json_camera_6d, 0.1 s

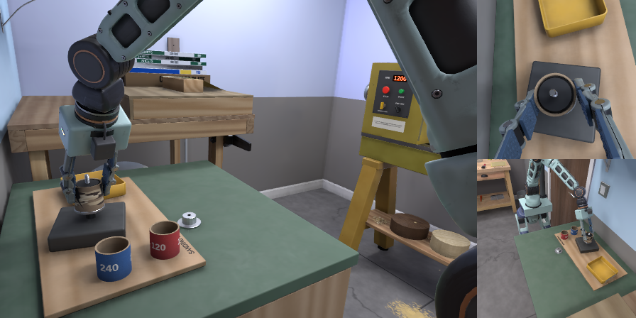R -293 57 600, -37 70 61, 75 -16 64, 51. Base. Camera 347, 5 -96 -28
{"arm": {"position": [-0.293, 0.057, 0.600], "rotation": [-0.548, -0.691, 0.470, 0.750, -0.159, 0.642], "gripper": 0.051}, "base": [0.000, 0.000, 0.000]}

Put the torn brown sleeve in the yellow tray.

{"arm": {"position": [-0.293, 0.047, 0.597], "rotation": [-0.547, -0.695, 0.468, 0.751, -0.159, 0.641], "gripper": 0.049}, "base": [0.000, 0.000, 0.000]}
